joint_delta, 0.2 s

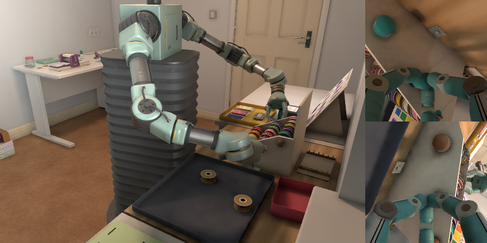R joints 30 47 -38 72 138 -75 -67, 513 -250 88, 21 84 -50, 12 49 87, 0, tips 0 -7 146, 7 4 146, -7 4 146. L joints 56 29 -74 68 124 -55 -85, 585 50 92, 12 -75 -65, 46 62 -64, 13, tips 0 10 143, 15 -7 146, -15 -6 146. Torso joints 411. Base. Camera 540 -1203 594, -28 88 -39, 95 31 1

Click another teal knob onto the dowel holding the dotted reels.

R501497499500496502501500t500504498i496498497m504497498 L500498496507491507509487t500498499i484503493m516502493 B500500500
